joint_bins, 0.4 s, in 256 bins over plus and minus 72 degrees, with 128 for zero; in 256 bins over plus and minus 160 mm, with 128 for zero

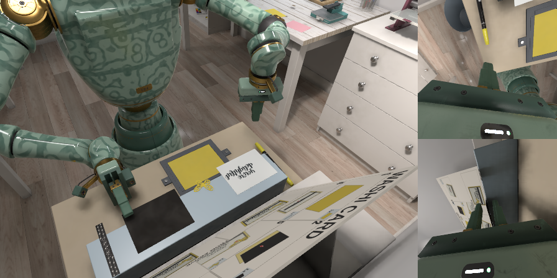R joints 58 47 -87 105 -22 -77 41, 609 -220 70, 100 -1 0, 0 0 -100, 24. L joints 73 37 -57 99 121 -137 74, 519 207 91, 1 0 -100, -49 -87 0, 0. Torso joints 273. Base. Camera 945 -219 616, -58 36 -73, 53 85 0

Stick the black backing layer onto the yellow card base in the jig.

128 128 128 128 128 128 128 0 128 128 128 128 128 128 128 0 128 128 128 128
